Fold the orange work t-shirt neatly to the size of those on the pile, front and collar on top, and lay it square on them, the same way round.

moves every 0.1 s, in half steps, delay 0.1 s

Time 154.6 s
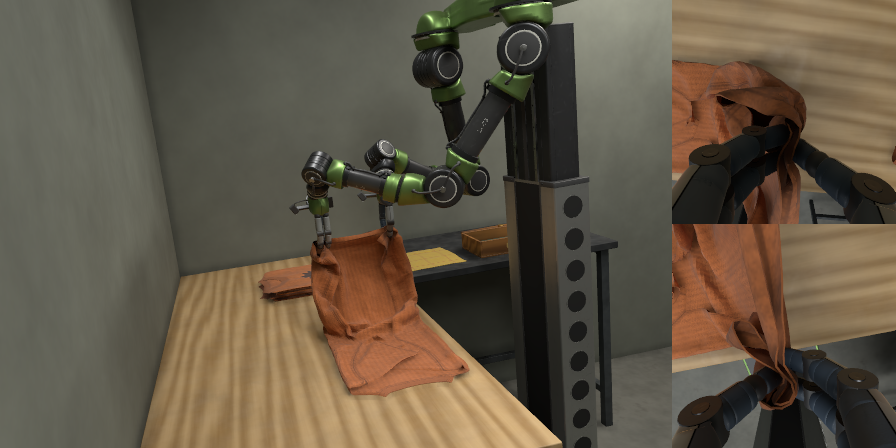C511 R529598679497600499492501600000t500492645i512505647m488504647e603574728 L480598669500600499480501598000t500511645i512496646m488496648e565561627

B499489500
hold
hold
B500500500
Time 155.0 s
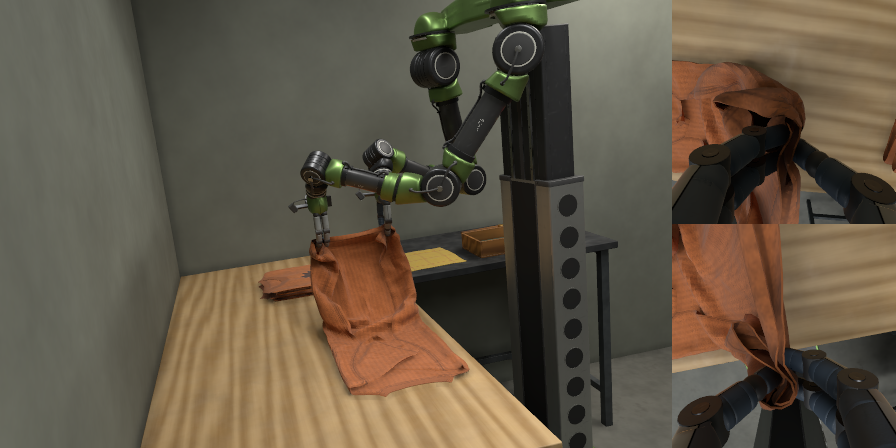C511 R528598682496600499492501600000t500492645i512505647m488504647e601574734 L479598672500600500480500598000t500511645i512496646m488496648e564561633

hold
hold
hold
hold
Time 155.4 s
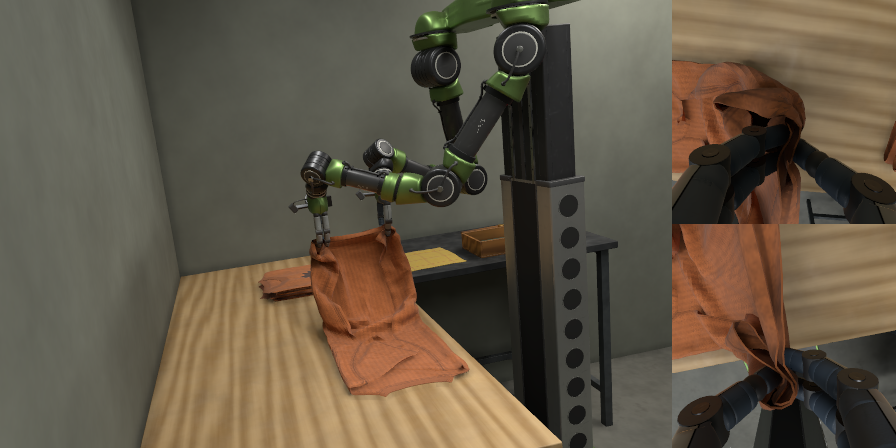C511 R528598682496600499492501600000t500492645i512505647m488504647e601574734 L479598672500600500480500598000t500511645i512496646m488496648e564561633

R503504497 L503504497
R504514496e499516499 L502514496e499516499
R503530497e499534499 L503530497e497532500
R503546500e499548499 L501546499e500546500
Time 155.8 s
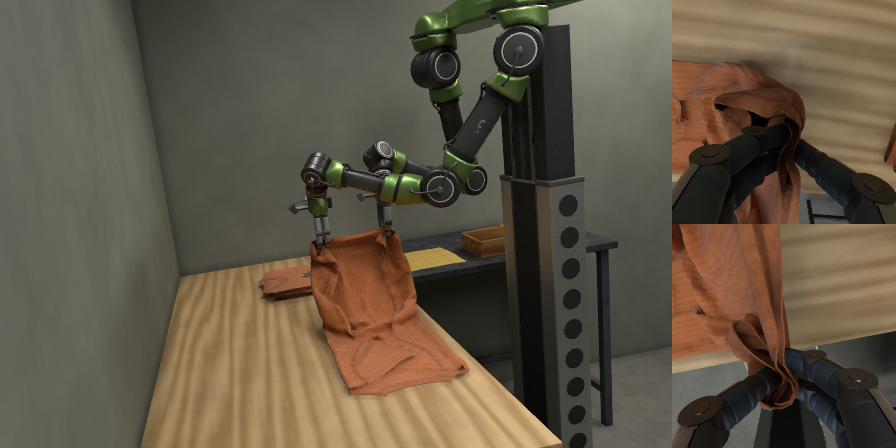C511 R528599682496600499492501600000t500492645i512505647m488504647e602574734 L479600672500600500480500598000t500511645i512496646m488496648e564561633

R501558501e503550500 L503558500e500550500
R503560500e503550500 L503560500e501550499
R501556499e501550501 L503554500e500550500
R503550497e499550499 L501548499e499548501
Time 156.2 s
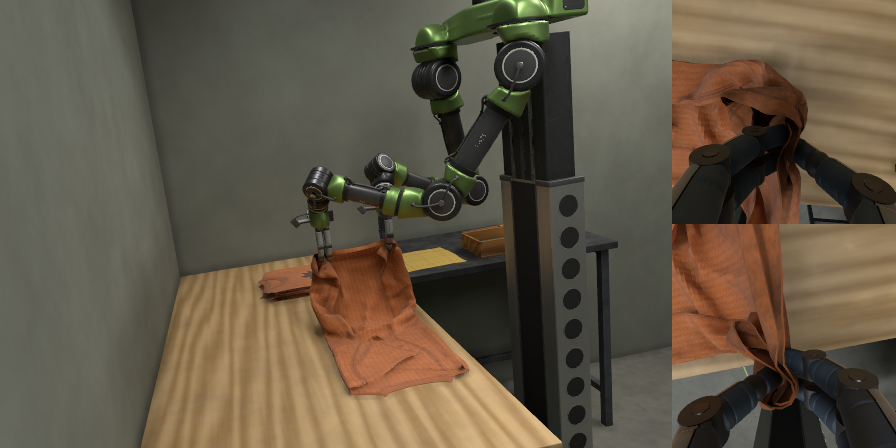C511 R528610682496600499492501600000t500492645i512505647m488504647e602583734 L479611672500600500480500598000t500511645i512496646m488496648e564570633

R504546499e499550499 L503546497e497548500
R504546499e499550499 L503544497e497548500
R503546500e499550499 L503546500e499548501
R503546500e499550499 L503546500e499548501
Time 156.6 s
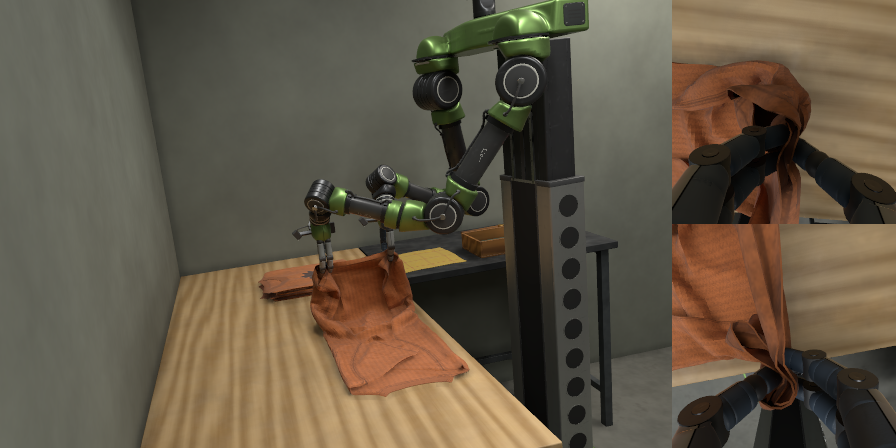C511 R528619682496600499492501600000t500492645i512505647m488504647e602592734 L479619672500600500480500598000t500511645i512496646m488496648e564579633

R501546499e499550499 L503546500e499548501
R501544499e496550498 L501544499e497548500
R501536499e494552497 L501536499e496546501
R503522500e494536497 L501520499e496532501
